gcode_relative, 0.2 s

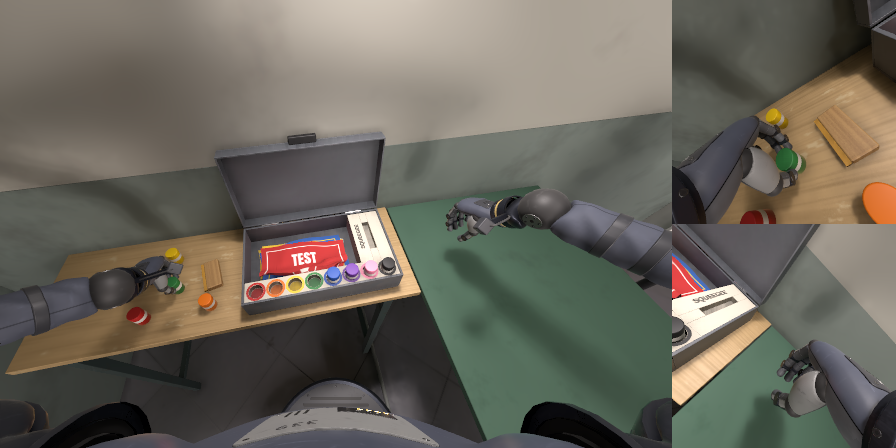R 512 -318 148, 0 0 -100, 93 36 0, 20, tips 15 29 124, 21 65 125, 4 64 125, -13 65 121, -28 66 109. L 417 448 42, 0 1 -100, -92 -39 0, 27, tips 15 -24 124, 24 -66 125, 6 -67 125, -10 -41 62, -21 -40 56. Base. Head 0 52. Camera 125 0 676, 62 0 -79, 0 -100 0

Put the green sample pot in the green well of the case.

T1 G91 G1 X0.0 Y0.0 Z0.0 A0.0 B0.0 C0.0 S20.6
T2 G91 G1 X0.0 Y0.0 Z0.0 A0.0 B0.0 C0.0 S12.3
T2 M100 (ring) 0.0 0.0 -1.5
T2 M100 (little) -0.4 0.2 -1.6
